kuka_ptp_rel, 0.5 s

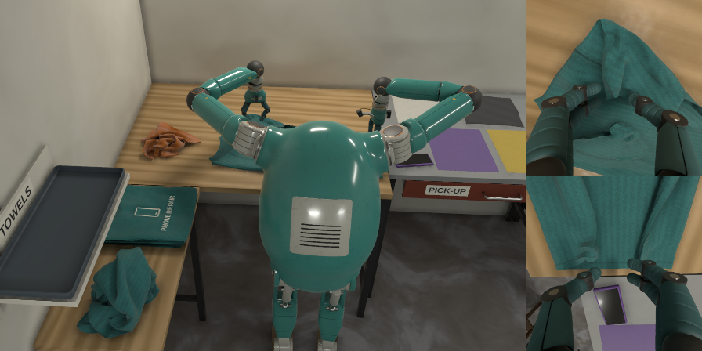R joints 113 85 -79 131 101 -82 68, 393 -221 893, -1 1 -100, 100 4 -1, 36, tips 0 -27 146, 12 26 147, -12 26 146. L joints 94 69 -59 92 -92 93 -33, 557 267 856, 0 1 -100, 21 -98 -1, 37, tips 0 27 145, 12 -26 147, -12 -26 147. Torso joints 387. Base. Camera -1319 87 2074, 77 6 -63, 8 -100 0

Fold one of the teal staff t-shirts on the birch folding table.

R: GRIP(36.5)
L: PTP_REL {A1 -1.95, A2 -0.67, A3 -0.72, A4 -0.11, A5 -1.47, A6 -2.19, A7 -2.10}
L: GRIP(36.3)
